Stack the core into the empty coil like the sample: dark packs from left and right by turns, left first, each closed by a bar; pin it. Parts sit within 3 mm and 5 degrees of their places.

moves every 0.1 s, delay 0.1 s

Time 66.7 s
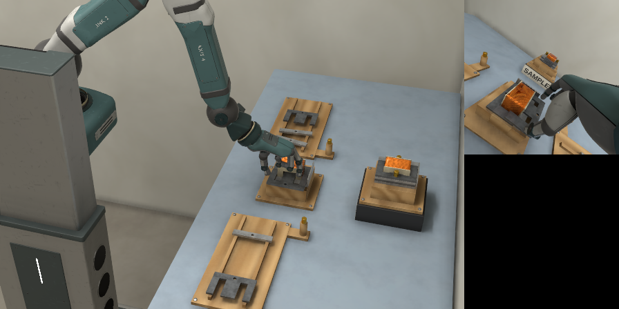C535 R530749586523597511595481474043t516507625i515586625m506544566e463620587

R505496483485497471500m500500505
R506500486486498471500m500500503
R508506494490499477500m500500503
R509511501495499484500
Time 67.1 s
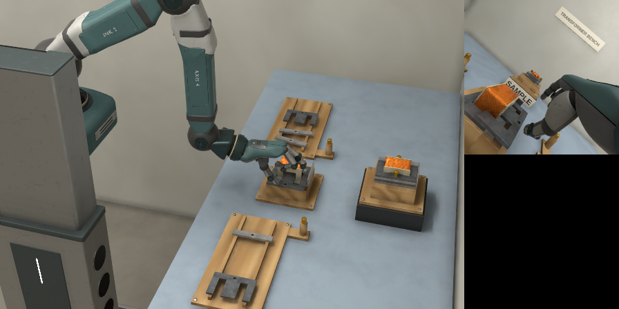C535 R534746579558581493580441487043t516507625i515586625m506544573e471632583

R507508508498498491500
R504504511500498496500
R503501512500497499500
R503500513500497500500
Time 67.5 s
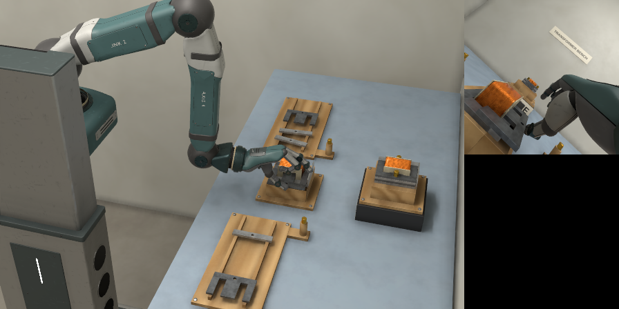C535 R537748581570571491570429492043t515507625i515586625m506543574e477643584

R503499512
R503500510500498500500
R502500507
R501500504
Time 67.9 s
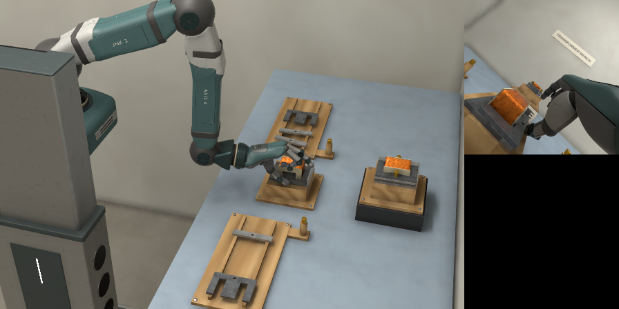C535 R539748586571571494570429495043t515507624i515586625m506543574e477643587

R500500502501500500500t501499500
R500500501
R500500500500500500500
Rt503499500
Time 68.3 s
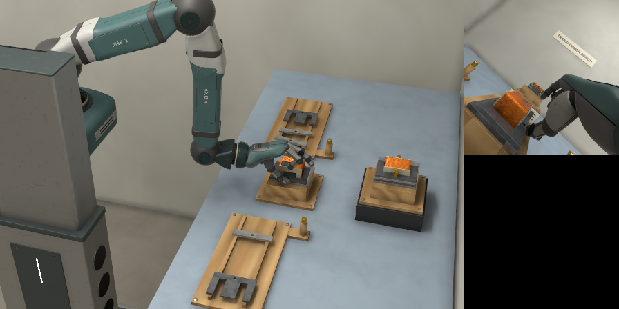C535 R539748586571571494570429495043t513507624i515586625m506543574e477643587

R500498499
R497491496500501500500t504500500
R494481494
R491469498497500502500
R489463507492497503500t499505500i500495500
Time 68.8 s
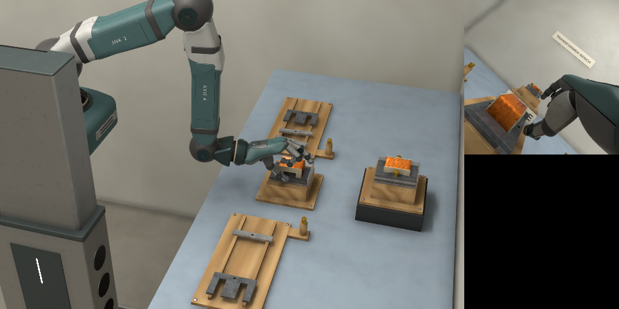C535 R538745585570571494571429494044t516506624i515586625m506543574e476639587

R489474520485492506500t498512500i500489500
R490491530478488508500i500488500
R492502535475485509500t499511500i500488500
R492506536474484508500t500509500i500494500
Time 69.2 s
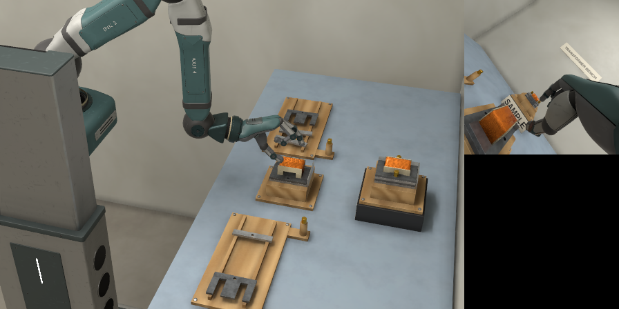C535 R533735592566574486576436515030t515515624i515577626m506543574e467625592

R492506536475483507500t500508500i500494500
R492507536475483507500t501501499i501494499m500500499
R492507536476482506500t500502500i500497500m499500500
R492507536476481505500t501504499i501494499m500500499
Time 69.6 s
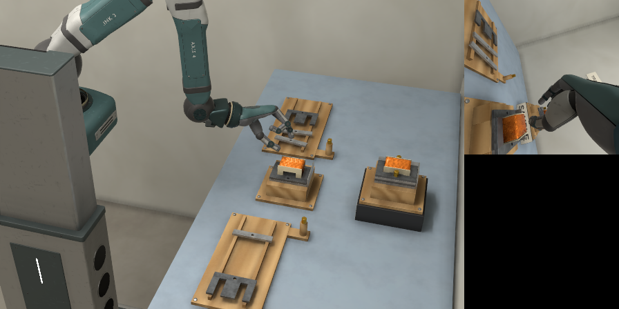C535 R530737606562574473574458553017t515524624i515569625m507543574e464621600

R492507536476481504500t501512498i501489498m500500497
R492506534477481504500t500501500i500498500m500500501
R492506530480482503500i499505501m500500501
R493505525484485502500
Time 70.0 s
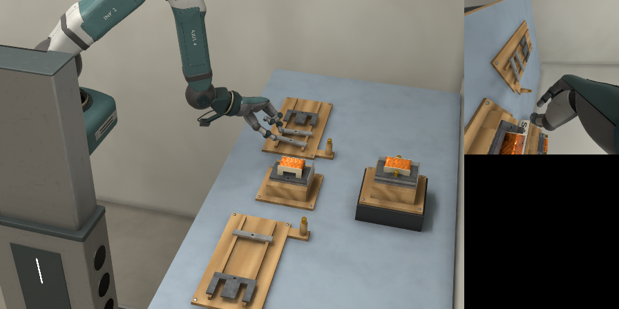C535 R527740621566566465555490583008t516529623i516562625m506543573e460619610

R496503515491491501500
Ri500501500
hold
hold
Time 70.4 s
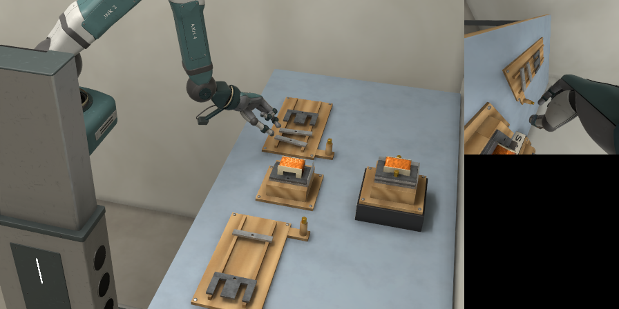C535 R526741626569563464546500589015t515526624i515568626m506543574e460619612

R500500501500500500500 B504500500
B517500500
B533500500
B545500500
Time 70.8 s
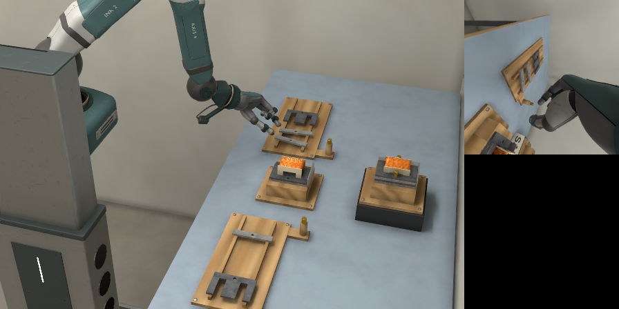C535 R527741628569563465545500589015t515525624i515568625m506543574e460619614

B548500500
B542500501
B528500501
hold
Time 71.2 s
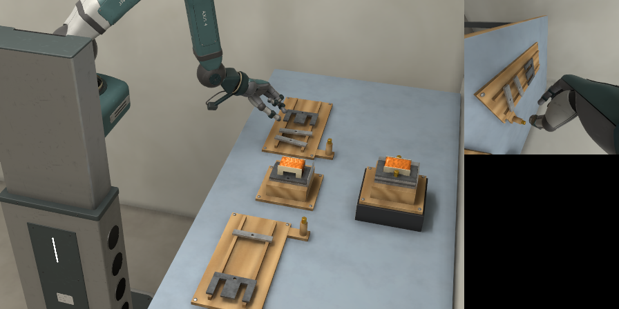C535 R533741648569563464545500589015t515525624i515568625m506543574e467619634

hold
hold
hold
hold
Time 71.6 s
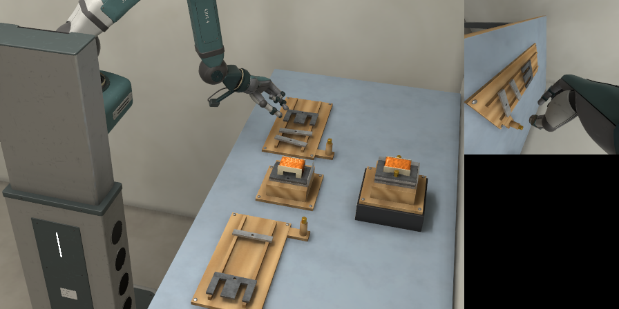C535 R533741648569563465545500589015t515525624i515568625m506543574e467619635

hold
hold
R501512500
R502524500500501501500
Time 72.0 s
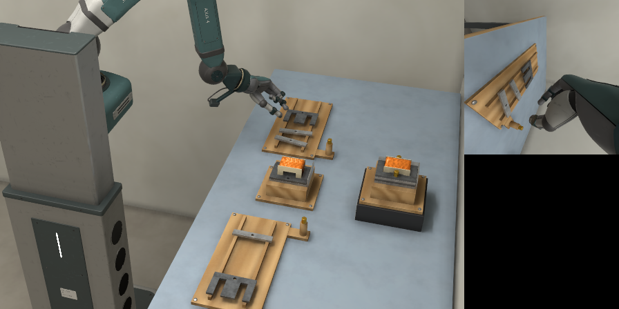C535 R533741649569563465545500589015t515525624i515568625m506543574e467619635

R502527499501501501500
R502521499501501501500
R501515500
R501509501
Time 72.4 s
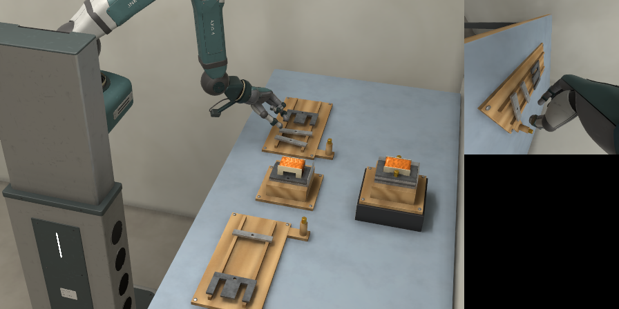C535 R534751648568564464546500589015t515525624i515568625m506543574e473627636

R500505500
R500502500
hold
hold
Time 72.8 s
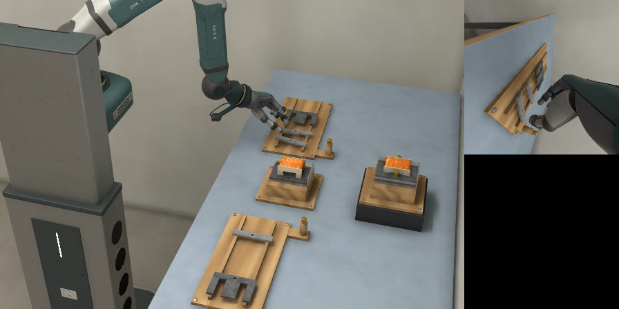C535 R534753649568564464547500589015t515525624i515568625m506543574e474629637

hold
R501509499
R503518499500501500500
R503521499
R502518500
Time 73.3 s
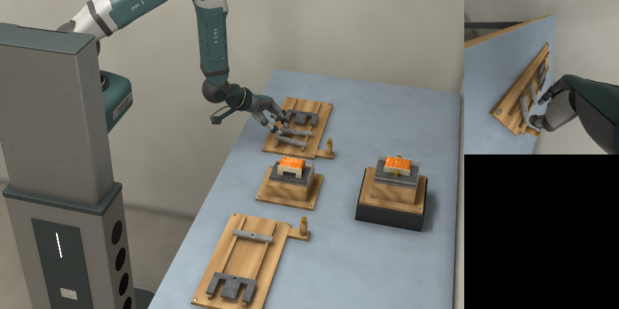C535 R535757648568564464547500588015t515525624i515568625m506543574e477633637

R501514500
R500511500500500501500
R500507500
hold
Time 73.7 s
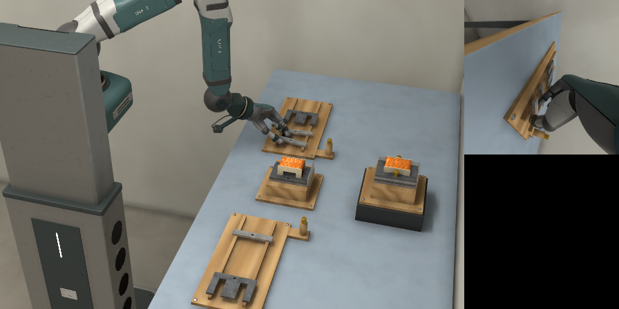C535 R536764648567565464547500588015t515525624i515568625m506543574e480639638

hold
Rt500505500i500495500
hold
Ri500495500
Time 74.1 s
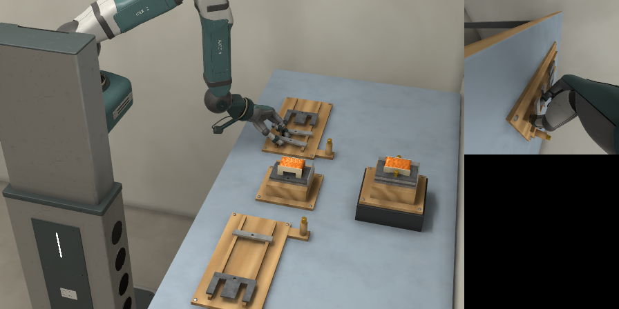C535 R536764648567565464547500588012t515527624i515566626m506543574e480639638

Rt500504500i500494500
Rt500503500i500495500
Rt500503500i501494500
Rt500499500i500498499
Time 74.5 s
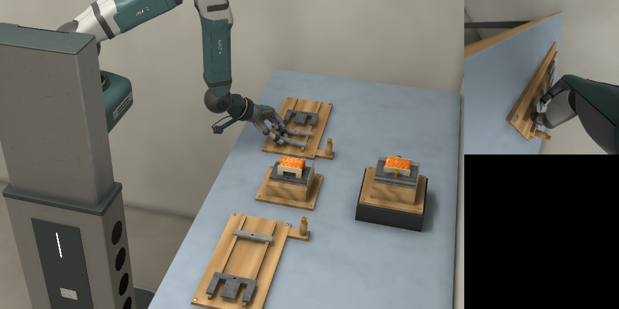C535 R535764648567565464547500588005t515531624i515560626m506543574e480639638

Rt501509497i502489496m500500499
Rt502519493i503481492m500500497
Rt503526490i505476489
Rm500500497
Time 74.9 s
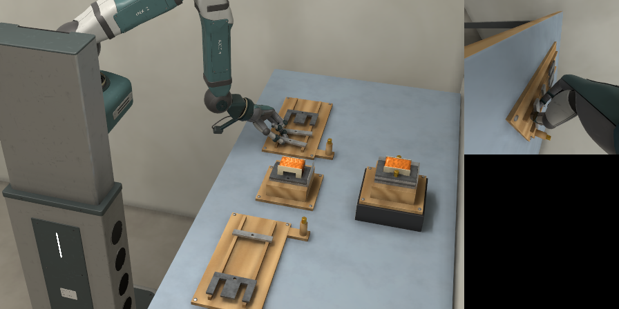C535 R535764648567565464547500588003t516532624i516558625m506544572e480639638

Rm500500497
Rm500500497
Rm500500497
hold
R500499501m500500497
R501492506501499500500
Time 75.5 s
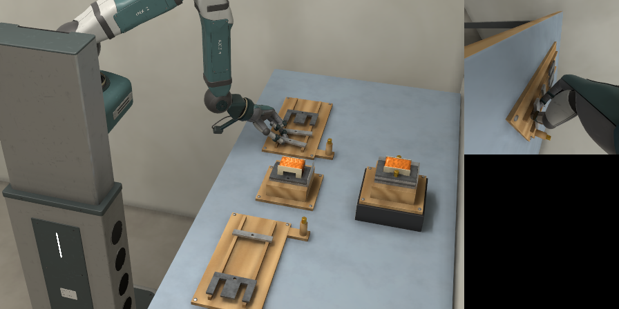C535 R535764648567565464547500588003t516533624i516558625m507544567e480639638

R504485513501498499500
R508484527501496499500m500500497
R512488541501493499500
R514490549502492499500
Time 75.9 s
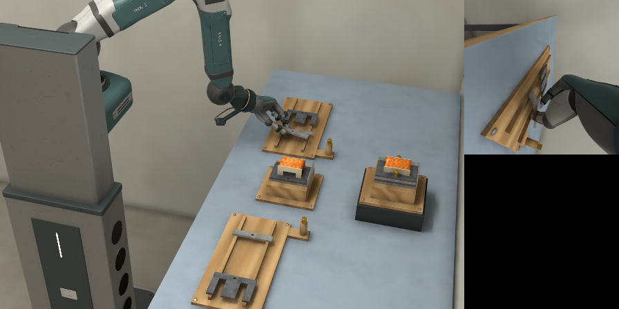C535 R539759659570565469542499591003t516533624i516558625m507544564e476635642

R514490551503493498500m500501499
R513490551503493499500
R513490551502493499500
R514490552502493499500
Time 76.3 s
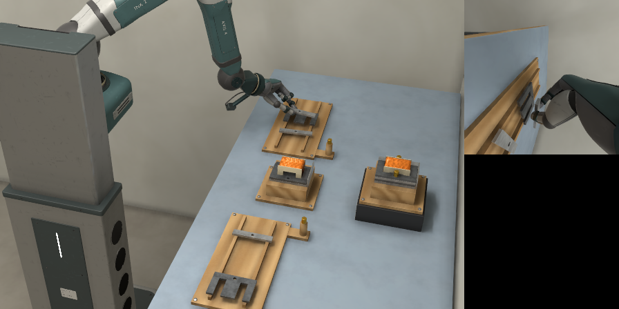C535 R545755677573564477534495594003t516533624i516558625m507545563e474636648

R513490552503494499500
R513490551503494499500
R512491548502495499500
R510492540502496499500
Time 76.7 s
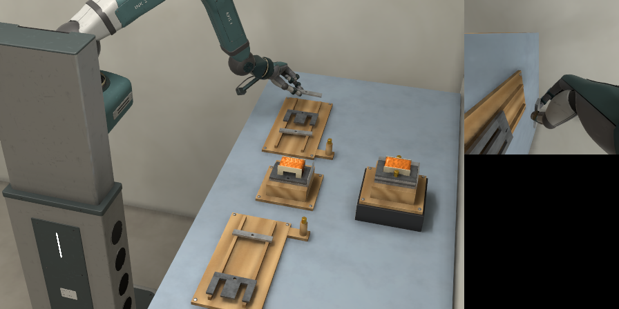C535 R552751700576564486525492596003t516533624i516558625m507545563e471639657

R506494529502497499500
R503496517
hold
hold
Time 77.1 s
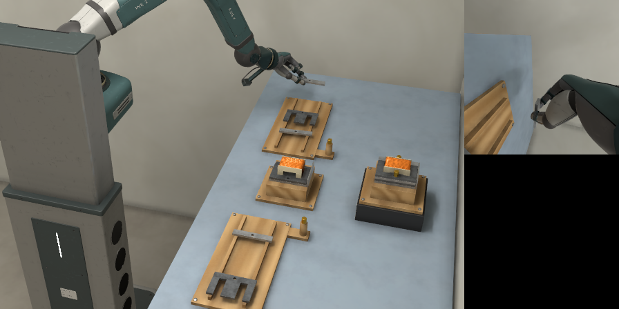C535 R554749708577563489522490597003t516533624i516558625m507545563e471641659

hold
B498500500
B491500500
B480500500
B469500500
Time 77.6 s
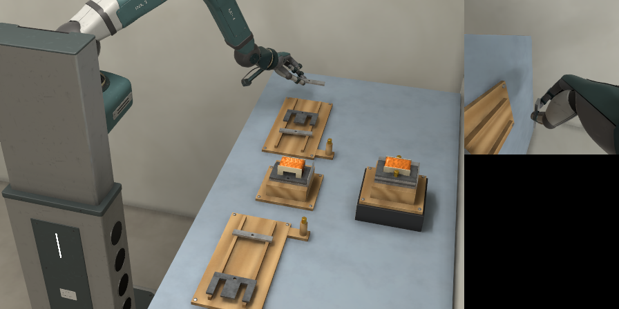C535 R554749708577563489522490597003t516533624i516558625m507545563e470641658

B460500500
B451500500
B444500500
B438500500
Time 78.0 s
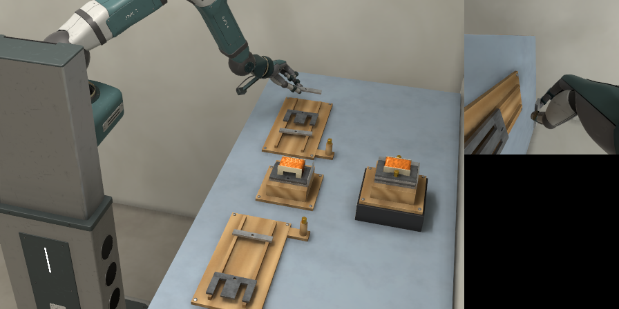C535 R549749693577563489522490597003t516533624i516558625m507545563e466641643

B434500500
B430500500
B428500500
B429500499
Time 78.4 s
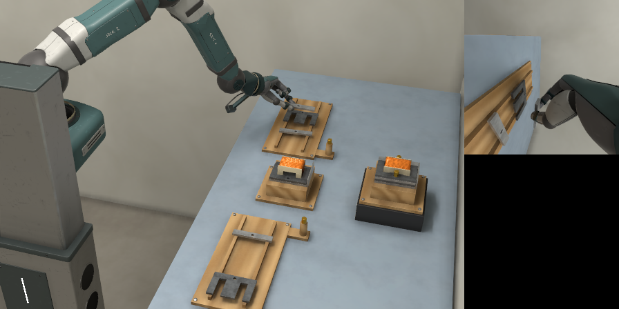C535 R540749663577563489522490597003t516533624i516558625m507545563e455641610

B431500499
B436500500
B441500500
B447500500
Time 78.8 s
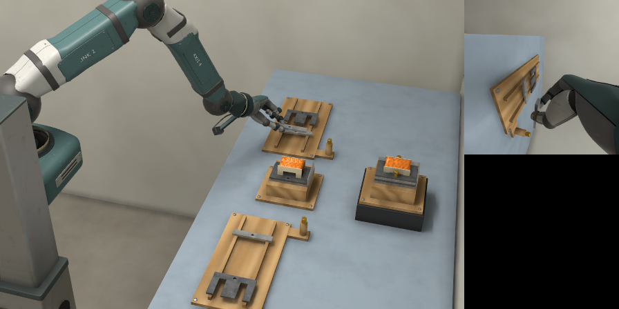C535 R532749639577563489522490597003t516533624i516558625m507545563e449641590

B455500500
B463500500
B473500500
B484500500
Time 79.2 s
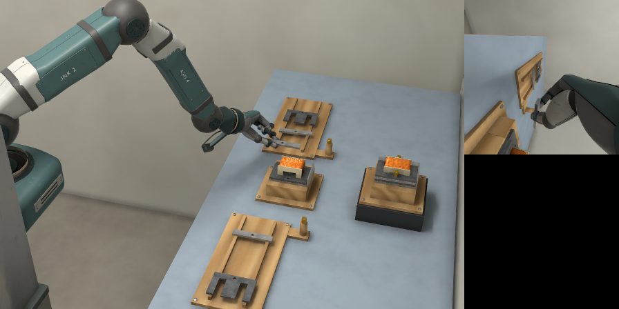C535 R526749620577563489522490597003t516533624i516558625m507545563e443641571

hold
hold
hold
hold
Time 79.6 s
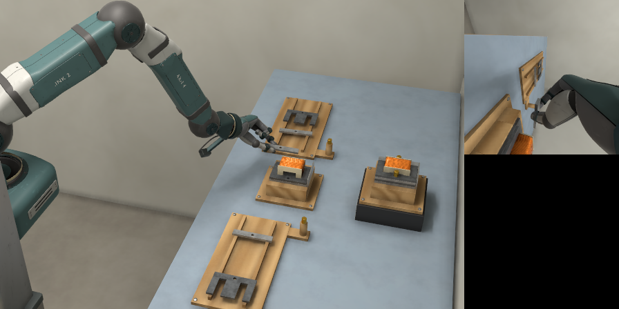C535 R525749617577563489522490597003t516533624i516558625m507545563e442641567

hold
hold
R499506492499500499500
R497511484498501499500
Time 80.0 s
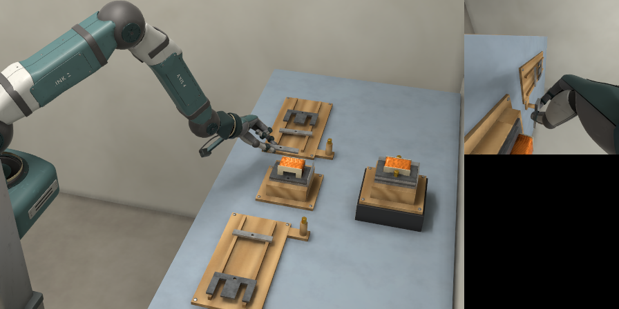C535 R525749616577563489522490597003t516533624i516558625m507545563e442641567

R497514484
R499512491499501499500
R499510496
R499506498
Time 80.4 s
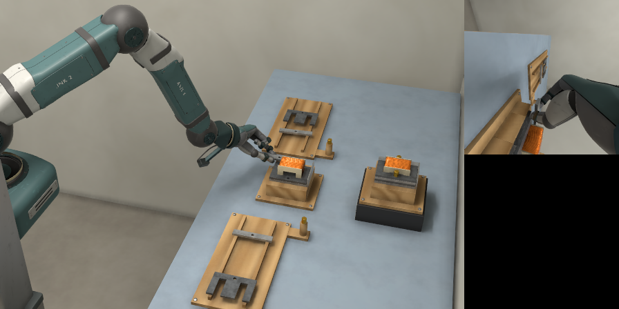C535 R524754611577562487523491597003t516533624i516558625m507545563e443643566

R500504499
R500502499
R500501500
hold
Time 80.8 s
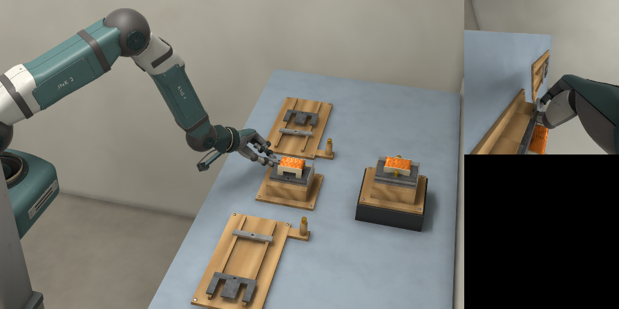C535 R524756611577562487523492597003t516533624i516558625m507545563e444645566

hold
Rt501513496i502488496
Rt501500500i500499500
Rt500498500i500502500
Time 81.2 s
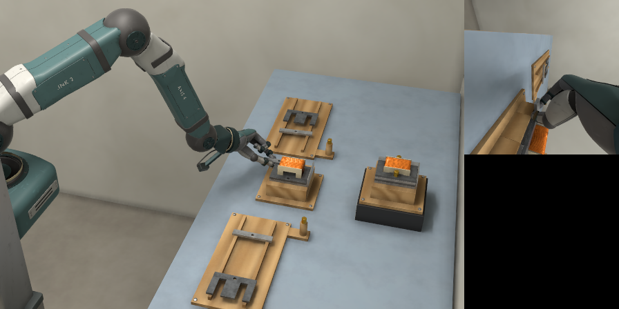C535 R524756610577562487523492597003t516533624i516558625m507545563e444645567

Rt500496500i500504500
Rt500491500i500510499m500500502
Rt499490500i499511499m500500504
Rt499490500i499507500m500499504
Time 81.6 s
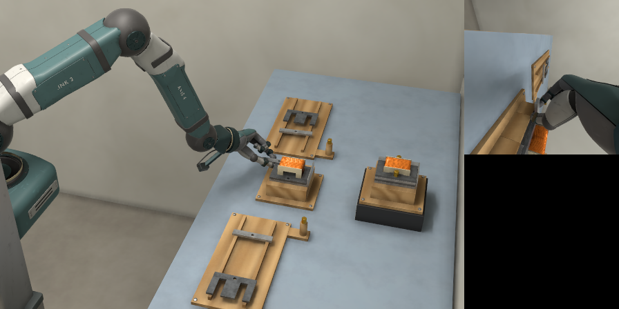C535 R524756611577562487523492597010t516529624i516563625m507545563e444645567

Rt499493501m500498508
R499494500501500500500m500499507
R496483502502501501500
R495478504509504503500t499484499i500513500
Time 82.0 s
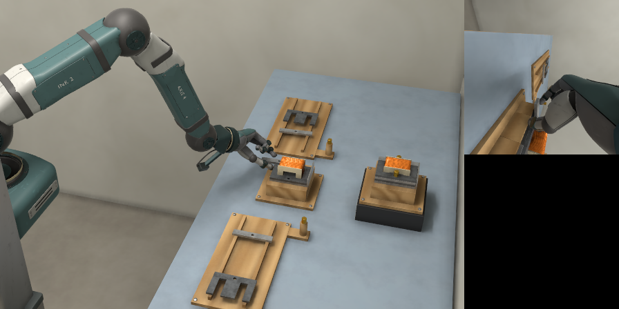C535 R524755611577562487523491597022t515520624i515570625m507543571e444644566

R496481507519509507500t500485499i500517500m499500502
R498486509526512510500t500490500
R500489510529513511500
R499490509530512512500
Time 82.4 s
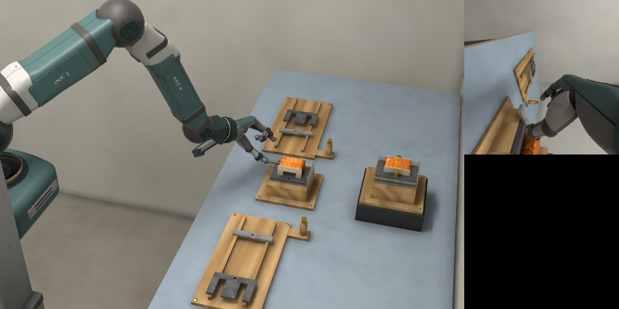C535 R522747614569572497537468587044t515505624i515586625m506543574e442639566

R499490508530511512500
R499491508529510511500
R499492507528509511500
R499494506524507509500
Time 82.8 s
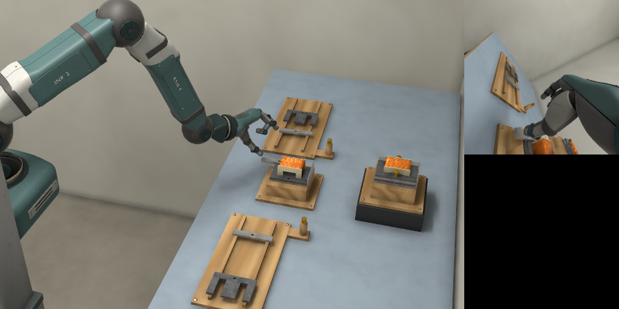C535 R522744618560579516555445563044t515506625i515587625m506543575e442639566

R499495504517505506500
R499497503510503504500
R500498502505501502500
hold
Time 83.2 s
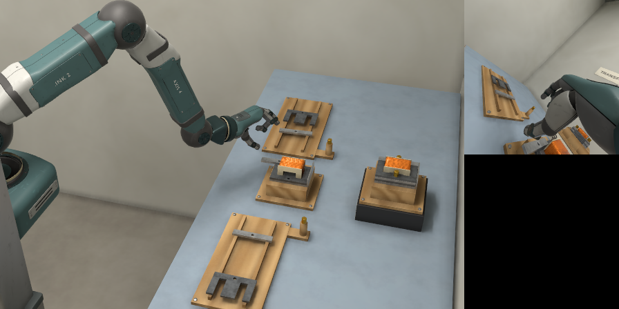C535 R521742620554578533565437543044t515506625i515587625m506543575e442640566

R500500500501500500500
hold
hold
hold
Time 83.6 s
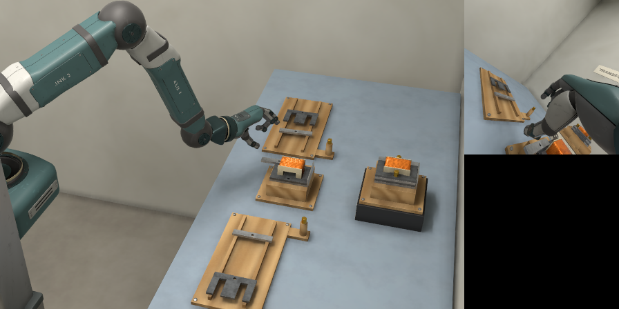C535 R521742621553577534565436541044t515506625i515587625m506543575e442641566

R500512496497500504500
R500522493495501507500
R504521492496501506500
R509513493497502504500
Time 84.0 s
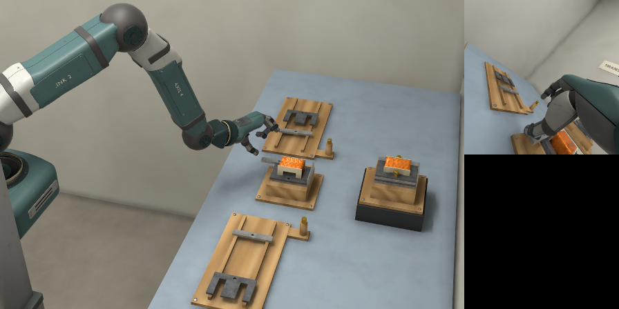C535 R521748619549582531569442543044t515506625i515587625m506543575e443642566

R511505495
R512501496500502501500
R512500496500502500500
R512500496
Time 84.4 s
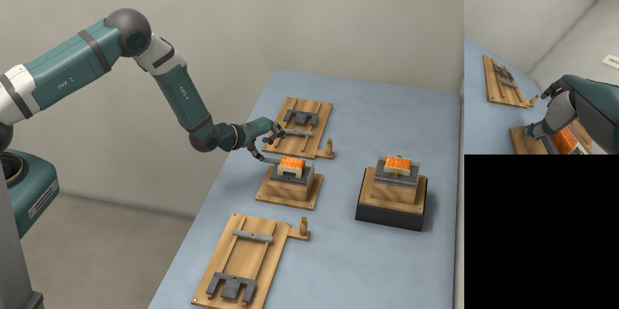C535 R526750616547583528572445542044t515506625i515587625m506543575e445645564

R512500496500501500500
R512500496500502500500
R512499496
R511500496500501500500
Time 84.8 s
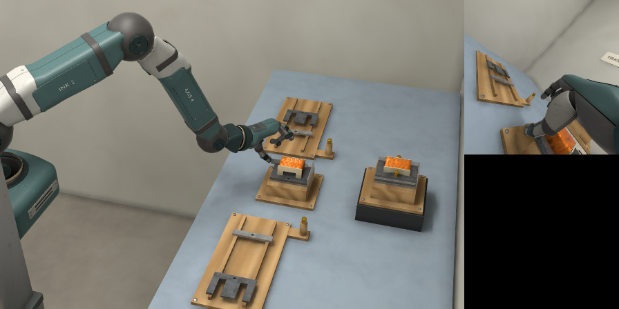C535 R530750615548583527573445541044t515506625i515587625m506543575e446646563

R507500497
R503500500
R501498509500499500500
R503497516499498501500
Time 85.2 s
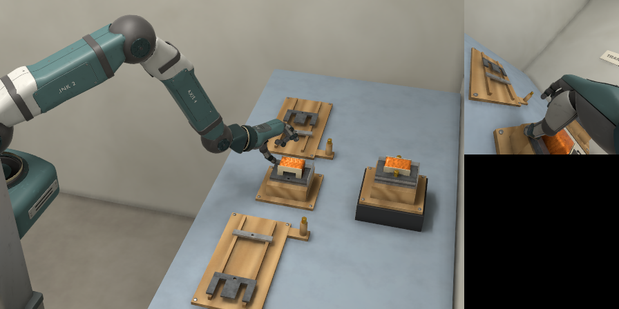C535 R533750614548584527573445540044t515506625i515587625m506543575e447647563

R515500514495499508500
R527504507490501516500
R533506500488503521500
R531507495488503522500
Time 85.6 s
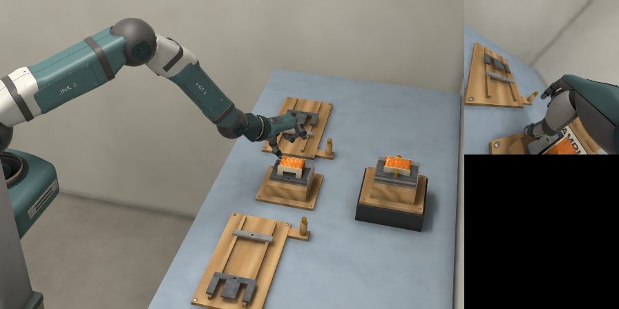C535 R540751619535592519580461545044t515506625i515587625m506543575e447649564

R521506492491503516500
R511504490495502509500
R503501490498501504500
R500500492499501501500
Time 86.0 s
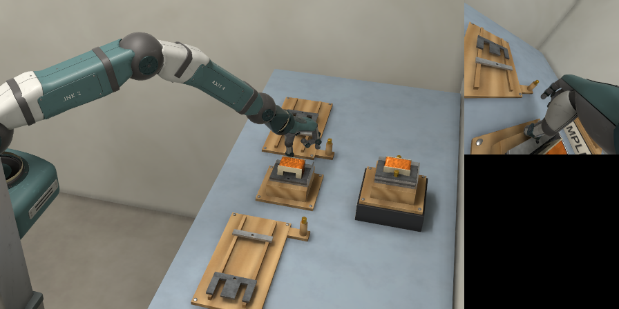C535 R547753615515599508588483545044t515506625i515587625m506543575e451656562

R499500495
R500500497
R500500498
hold
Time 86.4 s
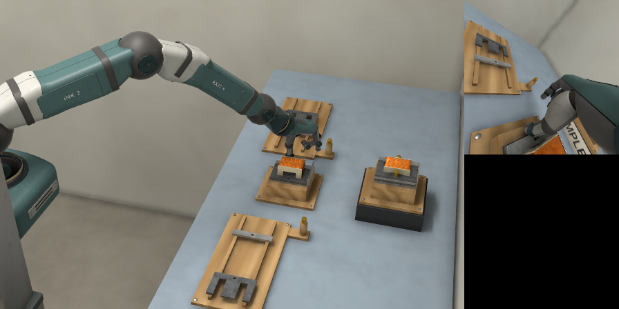C535 R547753613515599508588483544043t517507625i515587625m506543575e451655561

Rt498499499
hold
R499499500t497498499
R499490505
R499479509500499500500t496497500
R495466505t498498500
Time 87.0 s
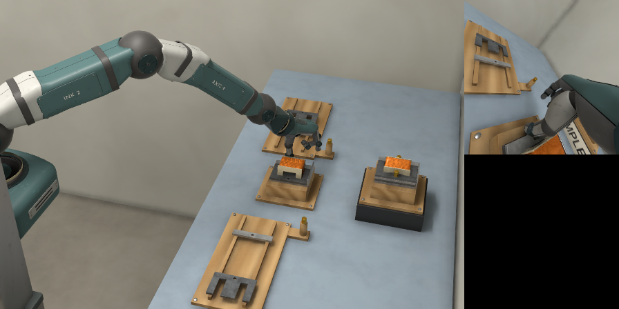C535 R547751614515599508588483544043t515507624i515587625m506543575e450653561

R489461494501500498500t500500501
R482471472502502496500t501501500
R477487453503505495500
R475498443503506494500
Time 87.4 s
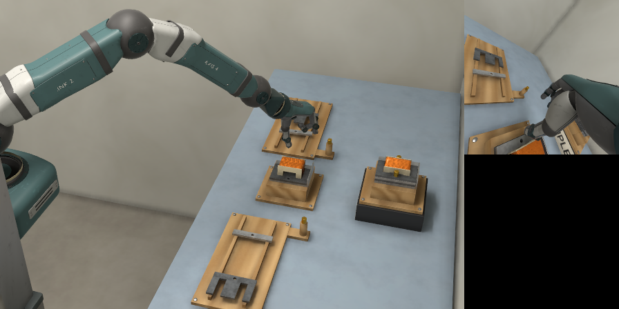C535 R543739610519598509588479543044t514506624i515587625m506543575e446640558

R475502441503507494500
R475502440502508494500
R476502440502508494500
R476502440502508493500
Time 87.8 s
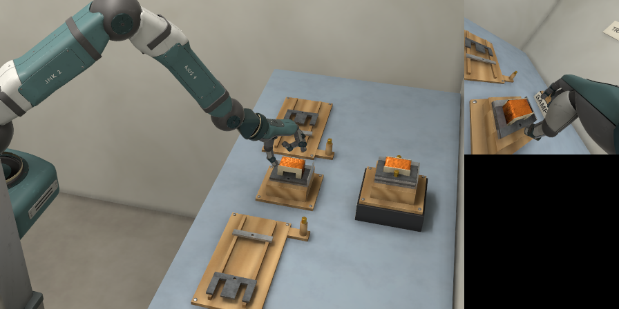C535 R532738587528595511589470534043t515507624i515587625m506543575e442627549

R476503440502509493500
R476502440502509493500
R476502440501510494500
R477502440501510494500
